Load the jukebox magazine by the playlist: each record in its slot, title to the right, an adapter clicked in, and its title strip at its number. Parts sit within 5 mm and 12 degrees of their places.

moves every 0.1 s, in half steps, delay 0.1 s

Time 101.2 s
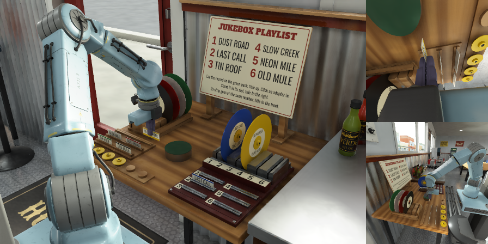C526 R469642517500600501435501424000e427543468

R579506394
R580504400
R586504404
R591504405
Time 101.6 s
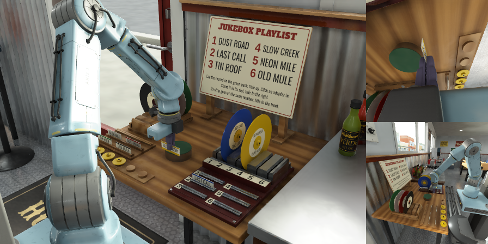C526 R489643492500600500435500424000e443534461

R591504410
R593502413
R598502413
R598504413
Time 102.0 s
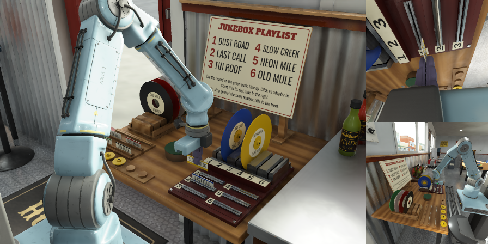C526 R508644475500600500435500424000e456532457

R593504418
R581502429498500501500
R561502447
R531502473
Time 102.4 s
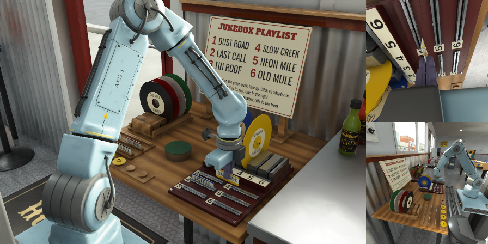C526 R527645458500600500435500424000e473532452

R511500490
hold
hold
R521506496495500494500
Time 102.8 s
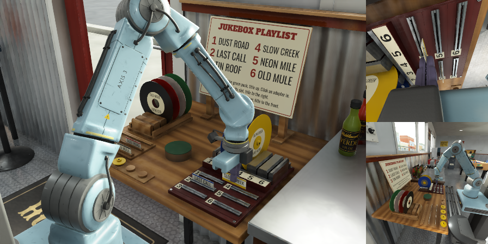C526 R529645456500600500435500424000e476533451

R541512493492500488500
R538516495492500488500
R521516494494500492500
R508514498
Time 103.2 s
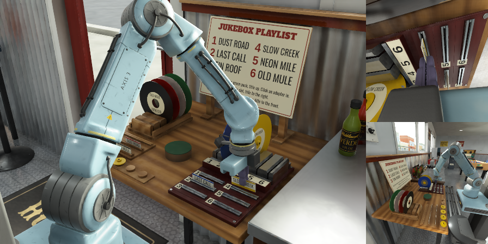C526 R536648455507600495435500424000e478536454

R503514501
R499508503e502508508
R497504504504500503500e501504502
R498504501506500508500e516500488
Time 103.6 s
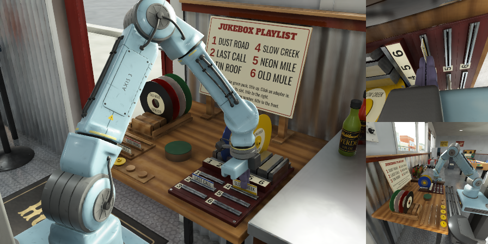C526 R537650455507600494435500424000e479538457

R500506500511502513500
R503510501
R503510501504500503500
R503508501
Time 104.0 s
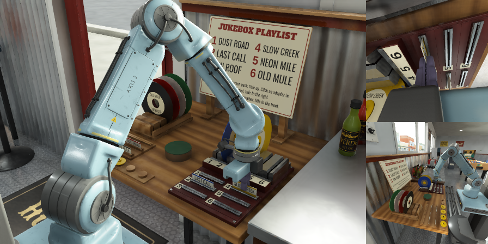C526 R537652455501600499435500424000e484539454

hold
hold
hold
R503500501499500498510
R503500501499500498507
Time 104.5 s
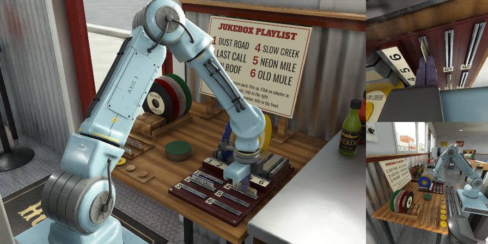C526 R537652455500600500435500424000e484539453

hold
R500500500
R501482502
R502450504
